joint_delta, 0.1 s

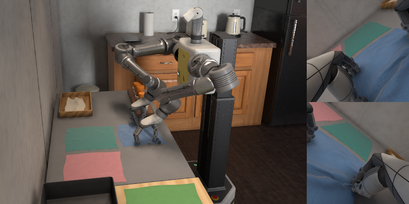R joints 93 4 -86 100 -127 94 -63, 421 181 19, 1 -1 -100, 100 0 1, 0, tips 17 40 135, 26 54 136, 10 57 137, -11 52 132. L joints 42 102 -66 139 -145 46 -101, 413 372 17, 5 0 -100, -100 0 -5, 64, tips 12 -9 134, 25 -89 135, 6 -89 135, -11 -90 131. Torso joints 640. Base. Camera 728 1896 853, -21 -90 -38, -98 21 3

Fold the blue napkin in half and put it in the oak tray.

R500500499499499500500500t506545476i493476488m495484491r500500500 L496500499505489502508486t501491500i500509500m500508500r500508500 B500500500
